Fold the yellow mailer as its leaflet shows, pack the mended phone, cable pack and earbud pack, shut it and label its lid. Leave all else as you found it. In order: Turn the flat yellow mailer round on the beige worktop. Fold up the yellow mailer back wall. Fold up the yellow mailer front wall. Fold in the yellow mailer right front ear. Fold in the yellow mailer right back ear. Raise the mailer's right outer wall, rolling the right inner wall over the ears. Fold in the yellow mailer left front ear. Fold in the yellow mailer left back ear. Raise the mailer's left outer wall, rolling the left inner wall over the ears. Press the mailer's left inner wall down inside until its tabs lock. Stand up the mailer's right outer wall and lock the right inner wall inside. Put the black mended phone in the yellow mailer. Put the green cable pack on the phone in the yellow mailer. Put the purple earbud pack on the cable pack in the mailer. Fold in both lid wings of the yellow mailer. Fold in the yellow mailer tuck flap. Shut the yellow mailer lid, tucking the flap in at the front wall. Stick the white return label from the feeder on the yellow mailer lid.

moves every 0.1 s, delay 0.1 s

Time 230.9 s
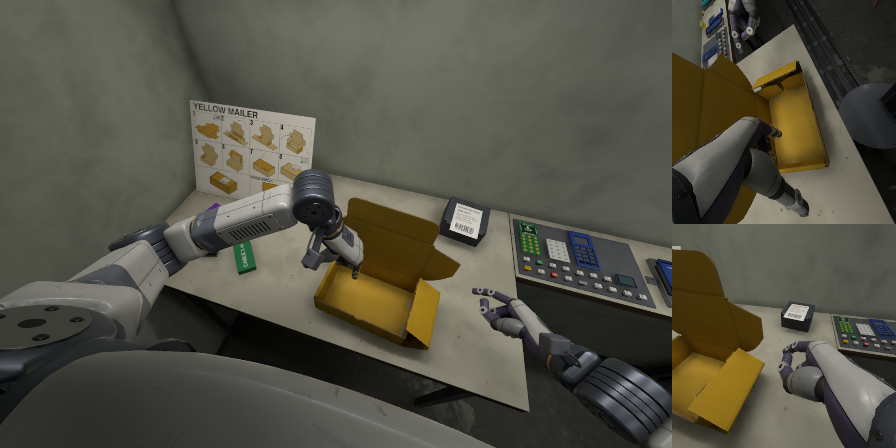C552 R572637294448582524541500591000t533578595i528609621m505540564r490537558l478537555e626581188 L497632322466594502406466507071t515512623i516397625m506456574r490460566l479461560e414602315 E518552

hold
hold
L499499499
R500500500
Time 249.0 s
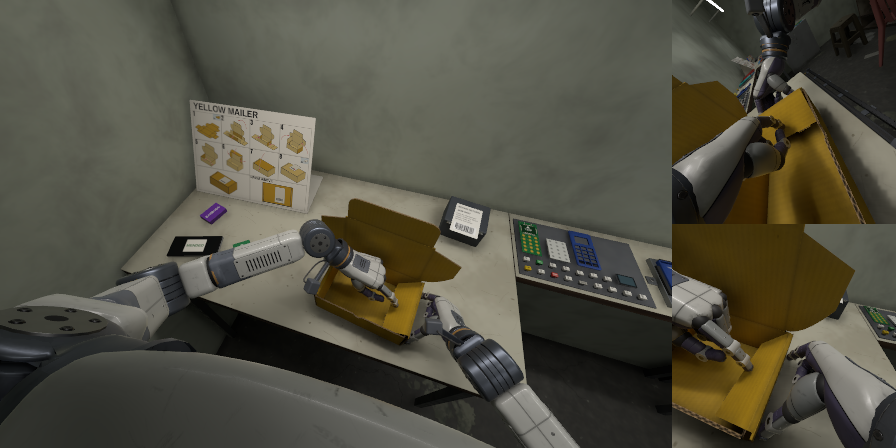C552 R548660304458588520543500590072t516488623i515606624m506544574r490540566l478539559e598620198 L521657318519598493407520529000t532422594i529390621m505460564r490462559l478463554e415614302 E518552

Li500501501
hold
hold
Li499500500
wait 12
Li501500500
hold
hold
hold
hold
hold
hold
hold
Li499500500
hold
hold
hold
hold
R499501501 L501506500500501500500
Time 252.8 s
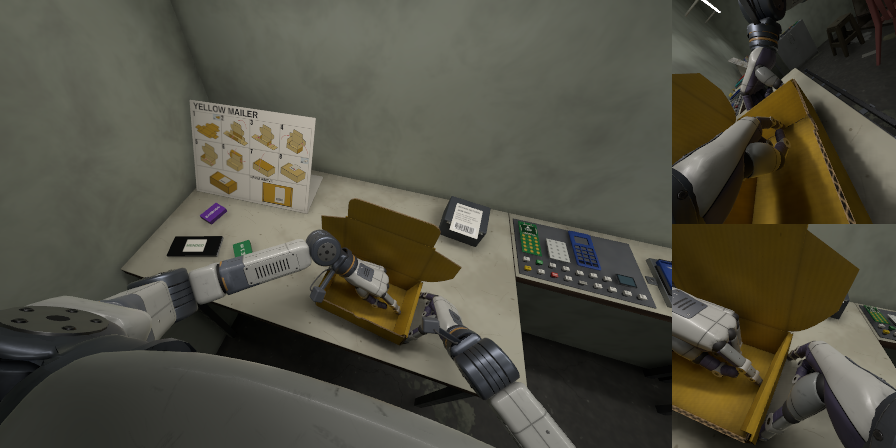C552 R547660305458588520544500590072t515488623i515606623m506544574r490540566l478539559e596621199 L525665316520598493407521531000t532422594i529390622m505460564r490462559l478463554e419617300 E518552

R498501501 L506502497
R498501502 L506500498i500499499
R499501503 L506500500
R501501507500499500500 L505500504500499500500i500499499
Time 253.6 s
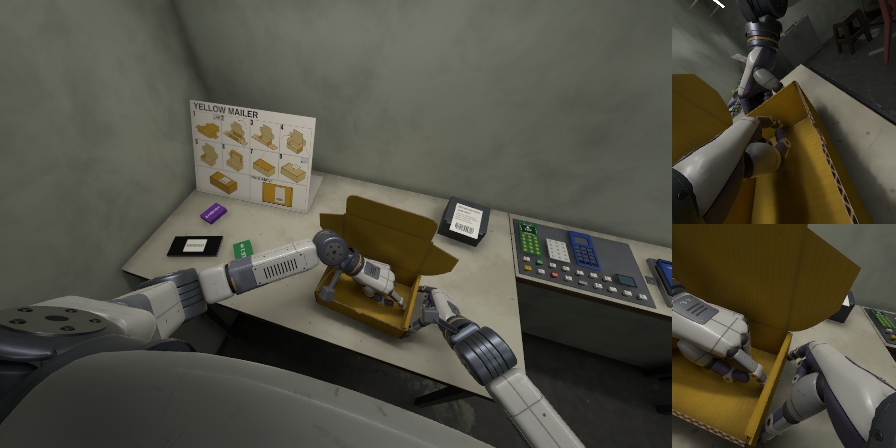C552 R548661311457588519540500592073t514487623i515605624m506544574r490540566l478539559e598621205 L529666320520598494406521526000t532422594i529392622m505460564r490462559l478463554e423618301 E518552

R504500517500497500500i501499500e508498518 L505500514500497500500i500497499
R504500517500497500500t502502500i501498500e506498517 L504500514500496500500
R504500517500497500500i501497501e505499516 L503500514500496500500i500496499
R504500516500497500500t503503501i501496501 L504500514501497500500
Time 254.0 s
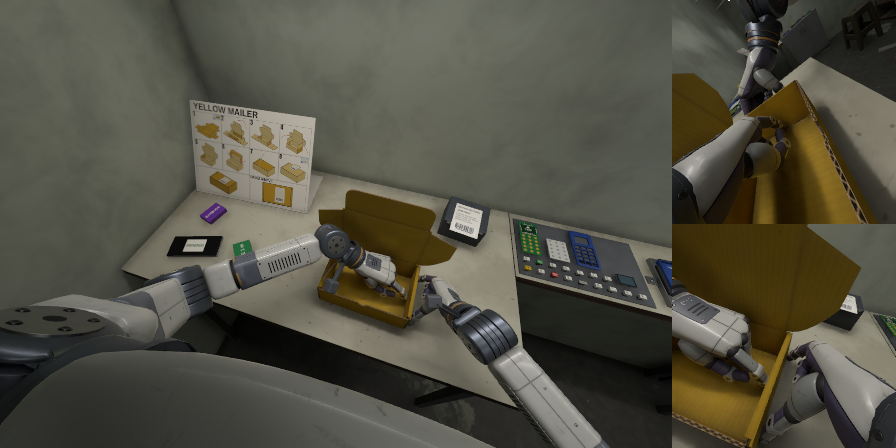C552 R550661318456588516535500594072t514487622i515604624m506544574r490540566l478539559e602620213 L530666326520598495405521522000t532422594i529392622m505460564r490462559l478463554e425618302 E518552

R504500516500497500500i501495502 L505500513501497500500i500495498
R503500512500497500500t503503501i500494502 L505500509500497500500i500495498
R501501508i501494502 L504501505i500494498
R499501504t504501500 L504501502500499500500
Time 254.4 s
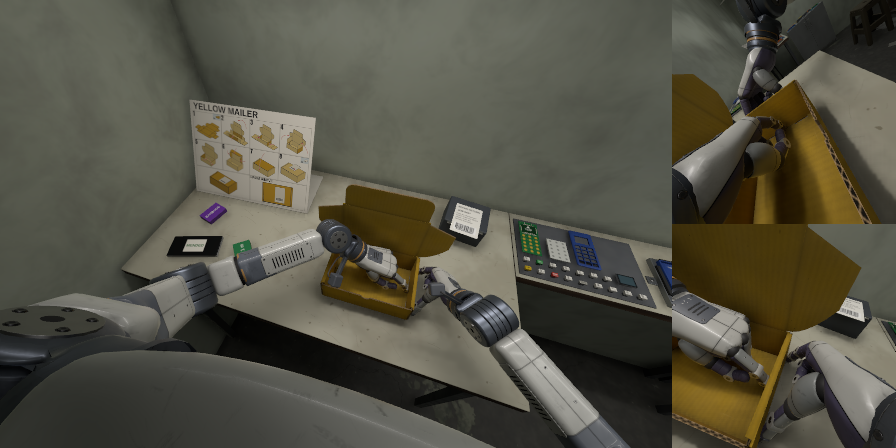C552 R552661323456588514532500595070t514487622i515600625m506544574r490540566l478539559e603619217 L532666330520598496404521518000t532422594i529393622m505460564r490462559l478463554e427618303 E518552

R498501502t504499499i501495501 L505502500i500493497
Rt504497499i501495501 L504502499i500492497
R497501500 Li500490496
Rt505498500 L501502499i500490496
R498501499t506499500i502495501 L500503499i500489496
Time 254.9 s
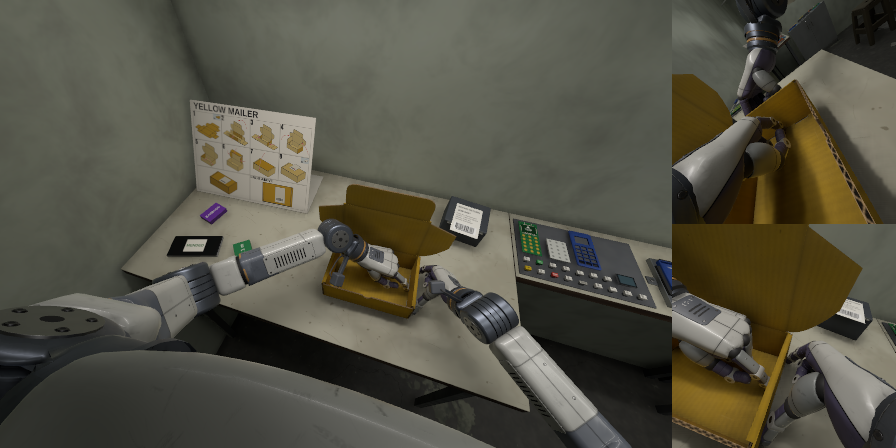C552 R552661323456589515532500595072t513485620i515598625m506544574r490540566l478539559e603619218 L533666330521598496404521518000t532422594i528394623m505460564r490462559l478463554e428618303 E518552

L499504500i500489496
Rt507499500 L500505500i500489496
Ri502495501 L500506500i500490496
L501506499i500491496
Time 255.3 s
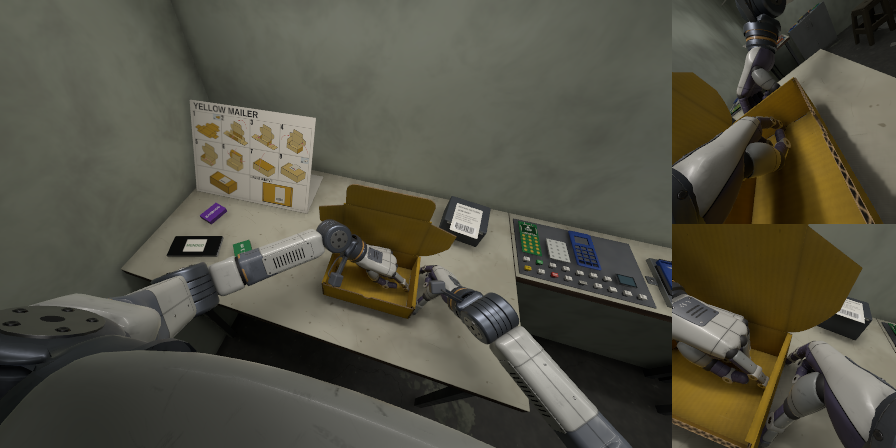C552 R553661323456589515532500595071t514484620i515597625m506544574r490540566l478539559e603619218 L532667330521598496404521518000t532422594i529390622m505460564r490462559l478463554e427618303 E518552

Ri502495502 L501506499
Rt506500500 L502506498
hold
Rt507500500
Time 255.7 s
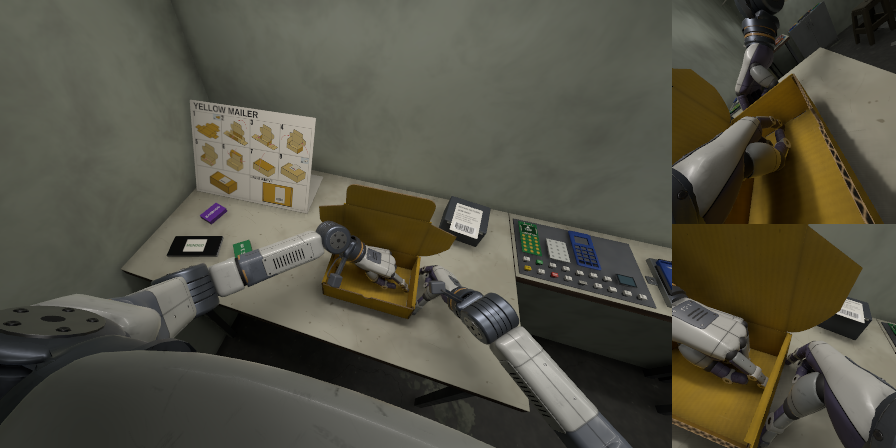C552 R553661323456589515532500595071t514484620i515596626m506544574r490540566l478539559e603619218 L532668331522598496404522518000t532422594i528389621m505460564r490462559l478463554e427618303 E518552

L502504499
R497500499i503498500 Li501494497
Ri503499500
Rt507499500i503500500
Li500495498
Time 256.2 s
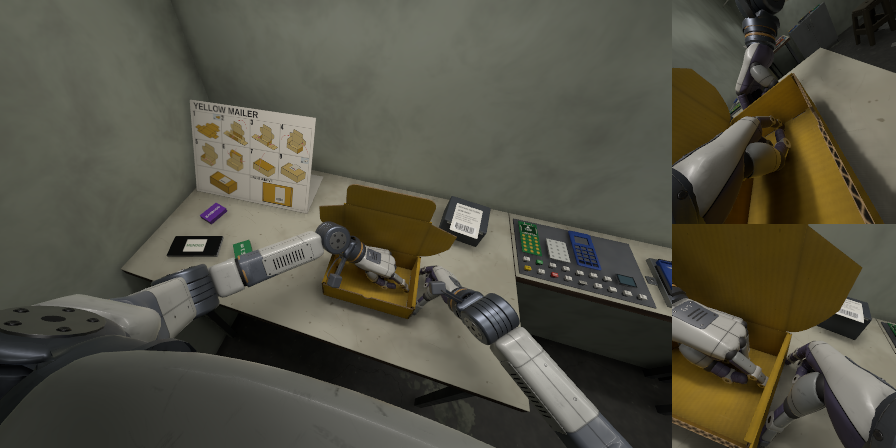C552 R553661323456589515532500595071t515485620i516597626m506544574r490540566l478539559e603619218 L532668331522597496404522518000t532422594i529388620m505460564r490462559l478463554e427618303 E518552

R497500500
Rt506499500 Li500496498
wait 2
Li500496499
Rt505499499
Li500497499
Rt504500500
Rt503500500i502500500 Li500497499
hold
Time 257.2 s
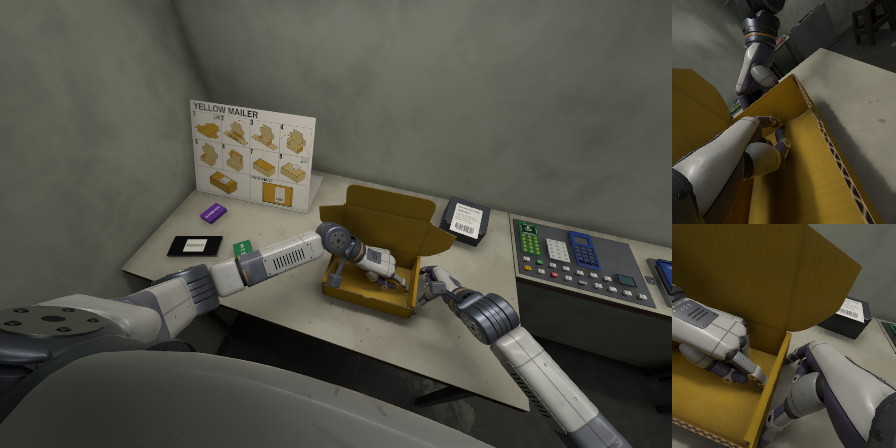C552 R553661323456589515532500595071t514485620i516597626m506544574r490540566l478539559e603619218 L532668331522597496404522518000t532422594i529389621m505460564r490462559l478463554e427618303 E518552

hold
hold
Li500497499
Ri502499501
Ri502498501
Li500497499
Li500498499
Ri502499500
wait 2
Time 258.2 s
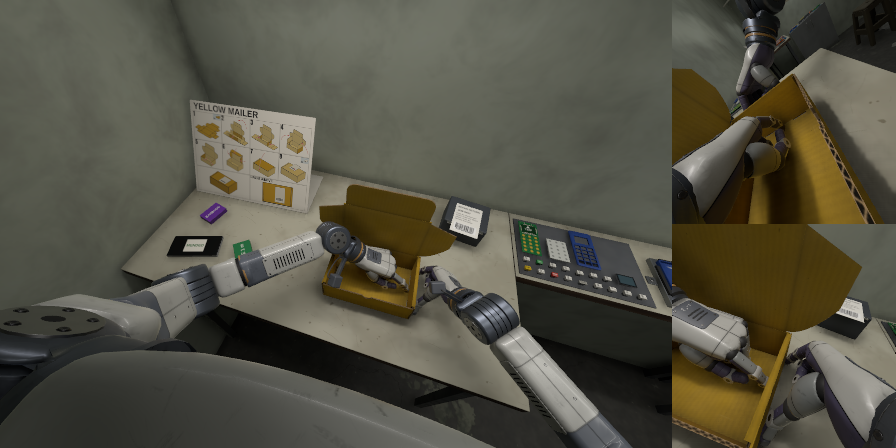C552 R553661323456589515532500595071t514485620i516597626m506544574r490540566l478539559e603619218 L532668331522597496404523518000t532422594i529390621m505460564r490462559l478463554e427618303 E518552

Li500498500
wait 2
Li500497499
hold
Ri502498501
Li500496498
Ri502497501 Li500497499
Li500496498
Li500497499
hold
Ri502498500
hold
Li500497498
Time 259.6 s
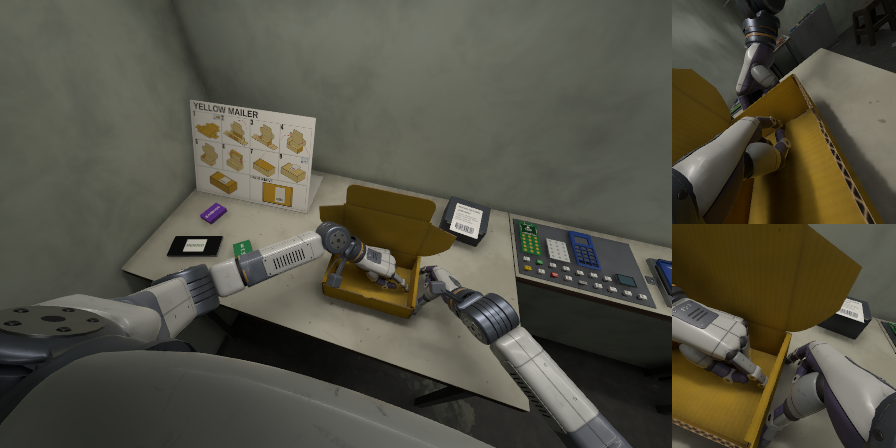C552 R553661323456589515532500595071t514485620i515597626m506544574r490540566l478539559e603619218 L532668331522597496404523518000t532422594i529390622m505460564r490462559l478463554e427618303 E518552

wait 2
Ri502497501 Li499498499
Ri502496501
R498500499500499501500 L500504498500499502500i499499500
R499500498500498501500i502495501
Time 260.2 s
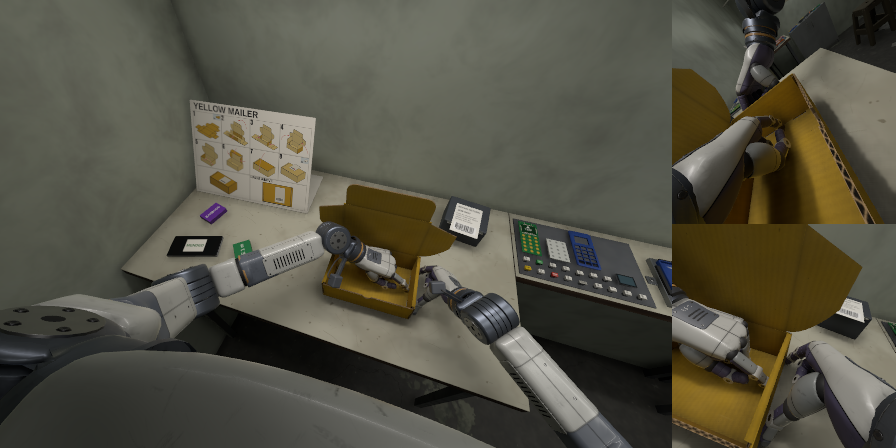C552 R553661323456588515532500595071t514485620i516597625m506544574r490540566l478539559e603619218 L532668331522597496404522518000t532422594i529390621m505460564r490462559l478463554e427618303 E518552

R500499497500498500500i502495502 L500504498500498502500
R502497496i501495502
R503492496499499498500 L500504499
R505486497499499496500 L500504500501499502500
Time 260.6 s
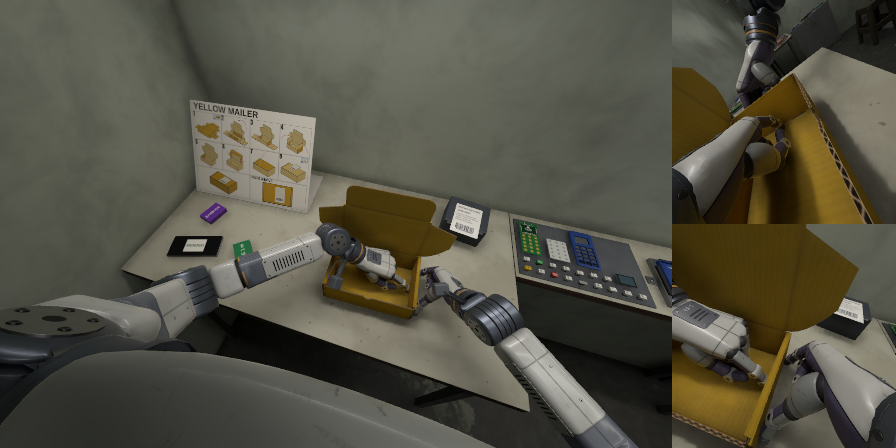C552 R554660322456589514530500595069t516485620i516593627m506544574r490540566l478539559e605618217 L532668330522597496404522516000t532422594i529388620m505460564r490462559l478463554e427619302 E518552

R504479499498499493500i501500500
R503474499497500490500t500500501i499508498
R498469501495500486500t498502503i499512497 L499503499
R494467502495500484500t498503502i499511497 Li500503502
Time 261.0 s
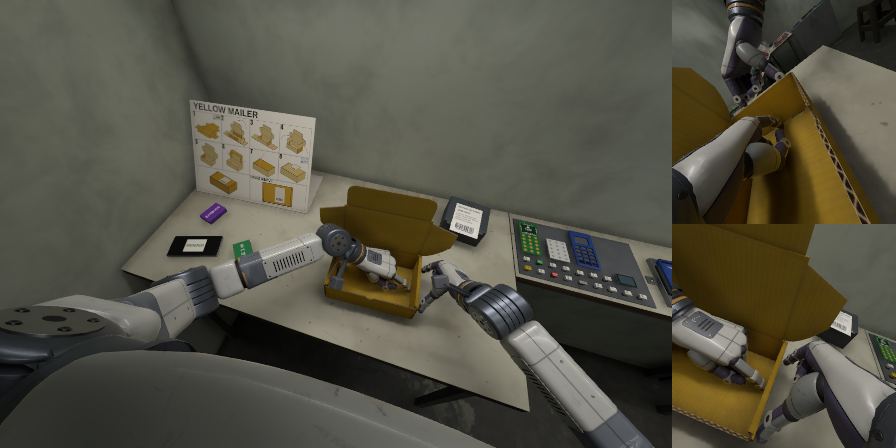C552 R555650321469594510530500596071t517486622i516599626m506544574r490540566l478539559e606617223 L532669330522598497404522515000t532422594i528386619m505460564r490462559l478463554e427619302 E518552

R487475505494500482500t498502501
R481487506494500481500i499503499 Li501505503
R484495505495500485500
R493499503
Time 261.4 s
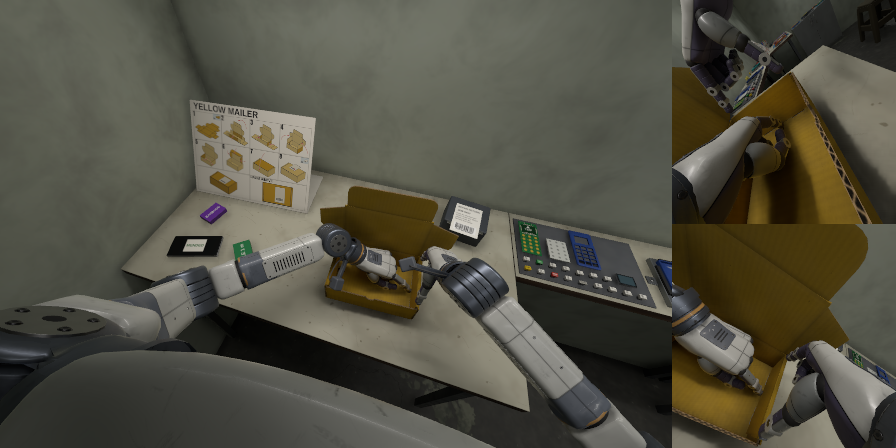C552 R550642323492600502530500595072t515488623i515605624m506544574r490540566l478539559e600619238 L533669330522598496404522515000t532422594i529385620m505460564r490462559l478463554e427619302 E518552

Re501498504 Li500506502
Li500506502
Li500506502
Li499507502
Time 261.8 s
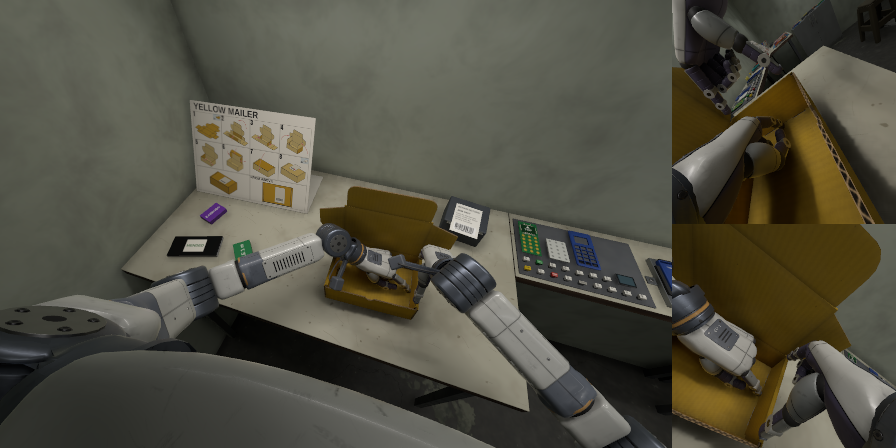C552 R550643323493600502530500595072t515488623i515606624m506544574r490540566l478539559e599619239 L532669330522598497404522515000t532422594i530387620m505460564r490462559l478463554e427619302 E518552

Li499508503
Li499509503
Li498509503
R501503500500499500500 Li498510503
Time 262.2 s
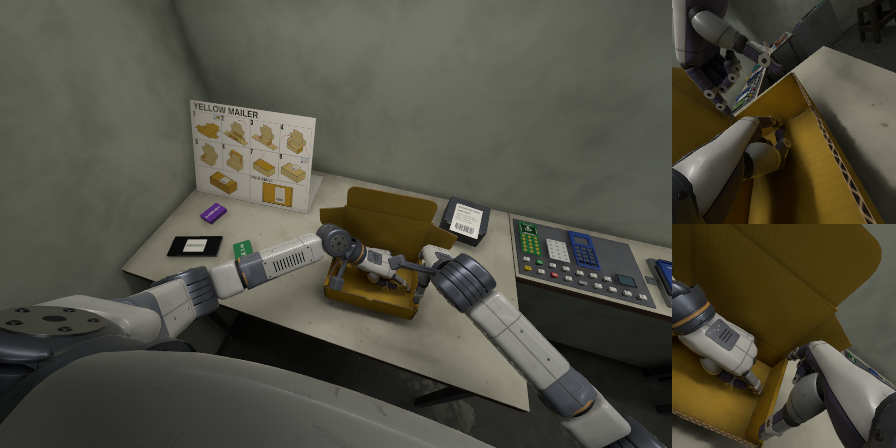C552 R550643323493600502530500595072t515488623i515606624m506544574r490540566l478539559e600619239 L533668330522597496404522515000t532422594i529388621m505460564r490462559l478463554e427619302 E518552

R501507500500497499500
R501510500499497498500
R501509501 Li499509503
R501508501
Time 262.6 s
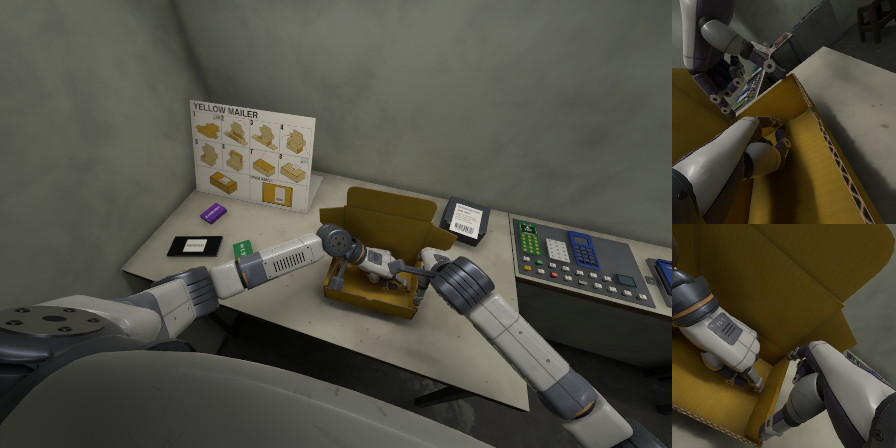C552 R550645323495600501527500596073t515488623i515606624m506544574r490540566l478539559e600619238 L533668330522597496404522515000t532422594i529389621m505460564r490462559l478463554e427619302 E518552

R500509500500500500500i501500500 Li499510503
R501511500
R501514500
R501516500t500503501i501500500 Li499510504
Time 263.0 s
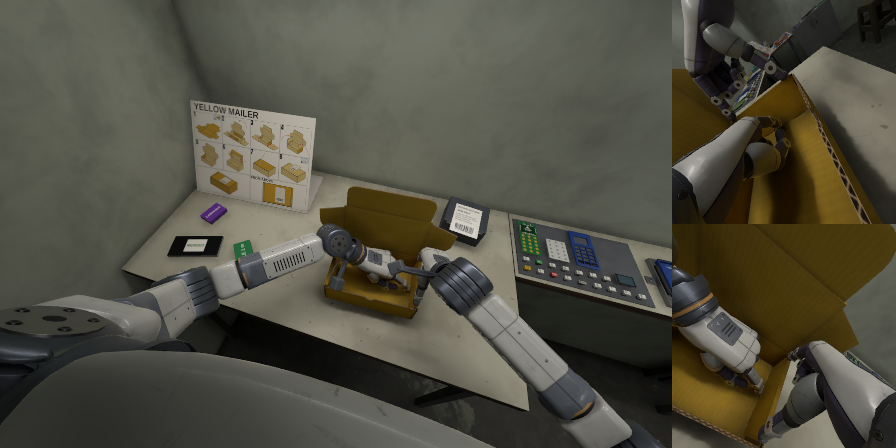C552 R550646324495600502527499596075t515485622i515605624m506544574r490540566l478539559e600619239 L533668330522598497404522515000t532422594i528390621m505460564r490462559l478463554e427619303 E518552

R501519499
Rt500505502
R502519498t501506502
Rt501507502 Li500509503
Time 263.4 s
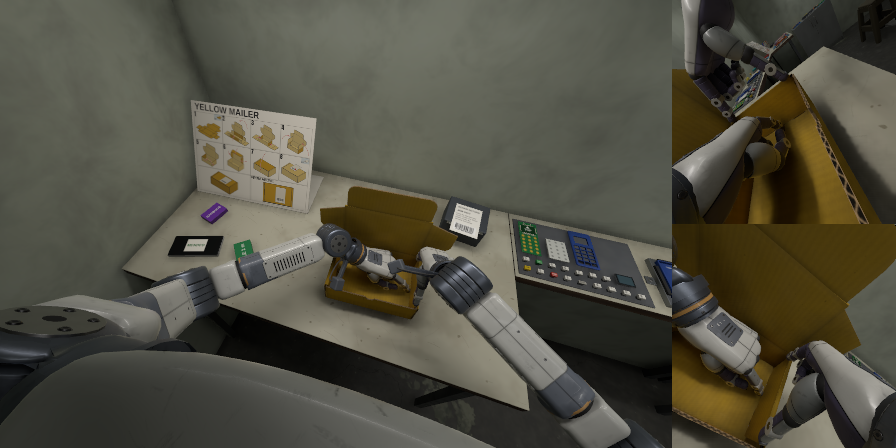C552 R550646324494600502526499596076t515484622i515606624m506544574r490540566l478539559e600619239 L533668331522597497404522515000t532422594i528389621m505460564r490462559l478463554e428619303 E518552

Rt500508503
hold
Rt499509503
Rt499510503
R503517499
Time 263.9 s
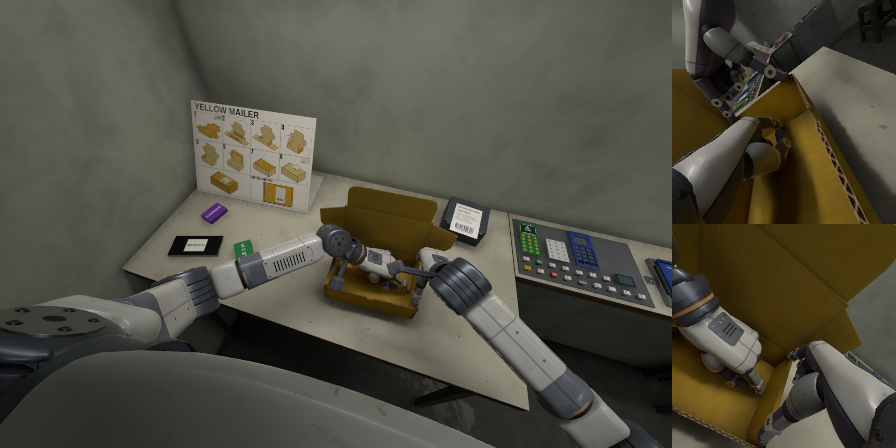C552 R550646324494600503526499596076t516484621i515606623m506544574r490540566l478539559e600619239 L533668331522597497404522515000t532422594i528389621m505460564r490462559l478463554e428619303 E518552

R503512499t499511504 Li501509502
R503506499i500498501
R503501500t498511504
R503496500t498511503 Li500510503
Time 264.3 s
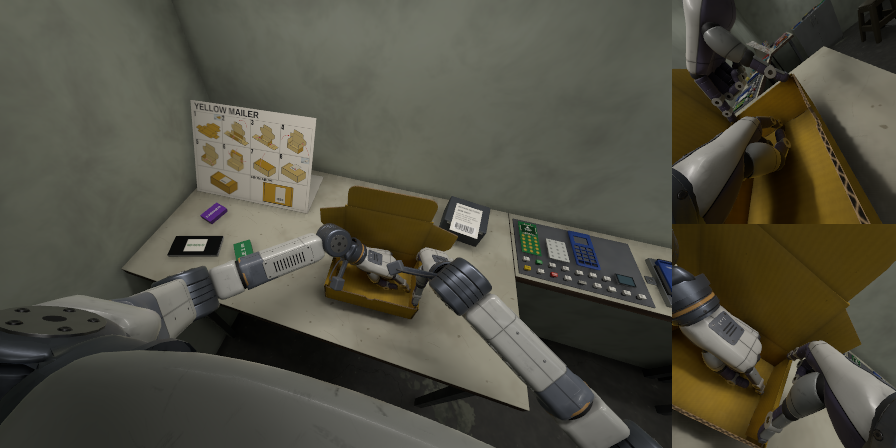C552 R550646323495600501527500596074t517487623i516607623m506544574r490540566l478539559e600619239 L533668330522597497404522515000t532422594i530389621m505460564r490462559l478463554e427619302 E518552

R502492500t497510502i499497501 Li499510503
R502490500
R500493501t499497499i499500500
R500497501t500492498i500501499 Li498510503
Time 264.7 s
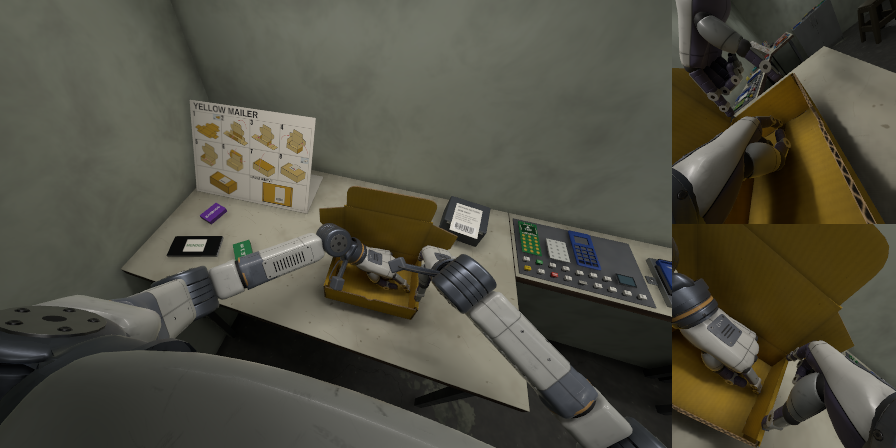C552 R550643323495600501527500596062t514497625i515604624m506544574r490540566l478539559e600619239 L533668330522597496404522515000t532422594i530390621m505460564r490462559l478463554e427619302 E518552

Rt501491498
hold
hold
Li498510504
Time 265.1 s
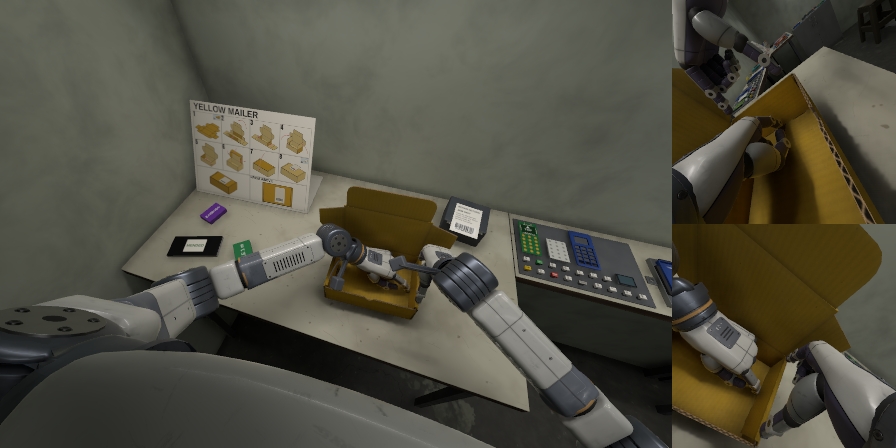C552 R550642323495600501527500596070t515488623i515601625m506544574r490540566l478539559e600619239 L533668330522597496404522515000t532422594i529390621m505460564r490462559l478463554e427619302 E518552

hold
R499501501
hold
R500501501
Li499509503
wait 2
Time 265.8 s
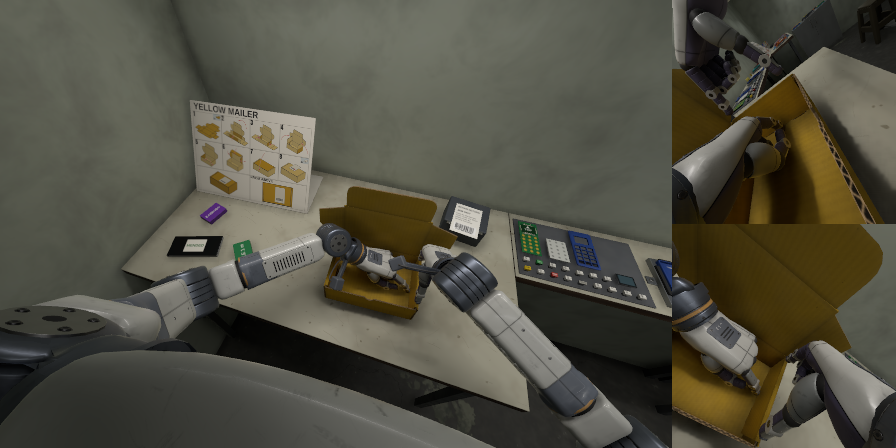C552 R550643323495600501527500596070t515488623i515601625m506544574r490540566l478539559e600619239 L533668330522597496404522515000t532422594i529390621m505460564r490462559l478463554e427619302 E518552

Li499508502
hold
hold
hold
Li498509502
hold
hold
Li498510503
hold
hold
hold
Li499510504
hold
hold
Li499509503
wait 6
Li498508502
hold
hold
hold
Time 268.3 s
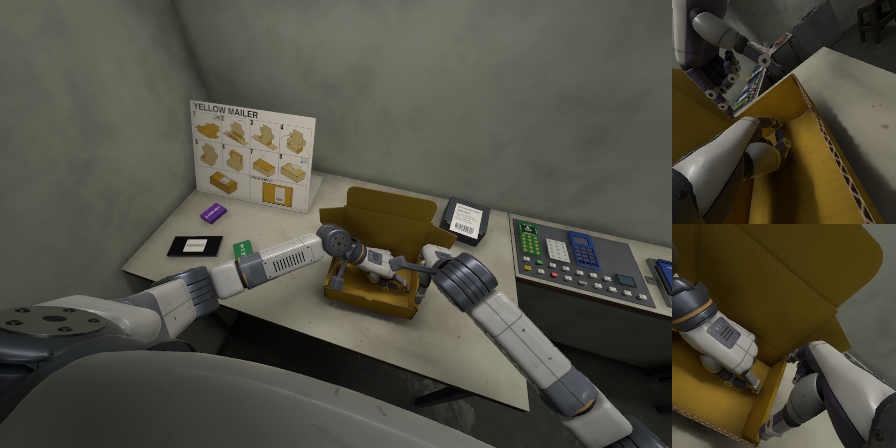C552 R550643323495600501527500596070t515488623i515601625m506544574r490540566l478539559e600619239 L533668330522597496404523515000t532422594i529390621m505460564r490462559l478463554e427619302 E518552

hold
Li499508503
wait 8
Li499509503
hold
R500501501
R501505500
R502510500
R502511500
R501509500
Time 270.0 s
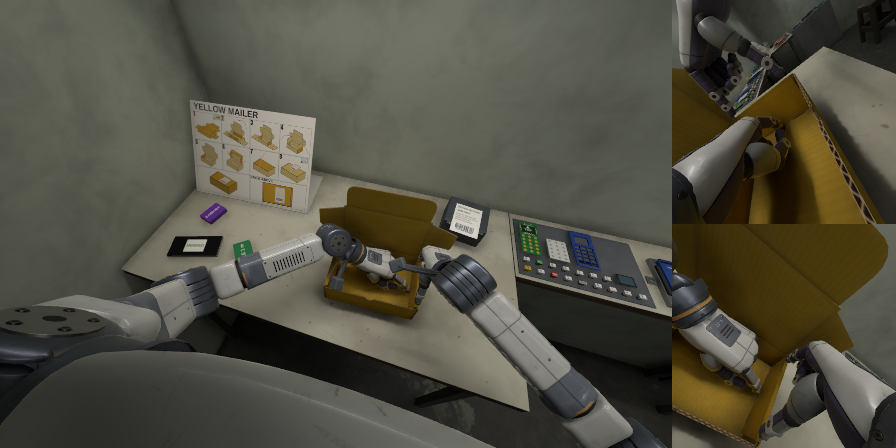C552 R550645323495600501527500596070t515488623i515601625m506544574r490540566l478539559e600619238 L533668330522597496404523515000t532422594i529390621m505460564r490462559l478463554e427619302 E518552

R501509500i500505498
R501511500i500506498
R501514500i501506498
R501516500i501506498e502500497 Li499509502
